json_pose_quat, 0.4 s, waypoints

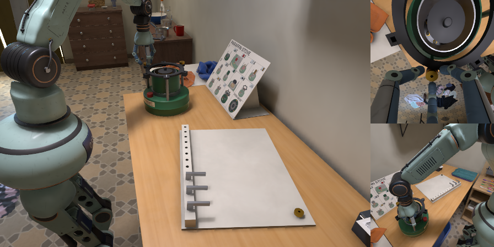R 371 404 223, 0 0 -100, -79 -61 0, 37, tips 0 -26 146, 23 13 146, -23 13 147. Base. Camera 239 -846 644, 21 82 -53, 97 -26 -1
{"arm": {"position": [0.371, 0.404, 0.223], "rotation": [0.001, 0.898, -0.439, 0.000], "gripper": 0.037, "thumb": [0.000, -0.026, 0.146], "index": [0.023, 0.013, 0.146], "middle": [-0.023, 0.013, 0.147]}, "base": [0.000, 0.000, 0.000]}

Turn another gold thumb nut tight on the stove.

{"arm": {"position": [0.372, 0.403, 0.223], "rotation": [0.000, 0.898, -0.441, 0.000], "gripper": 0.024, "thumb": [0.000, -0.019, 0.147], "index": [0.016, 0.010, 0.146], "middle": [-0.015, 0.010, 0.147]}}
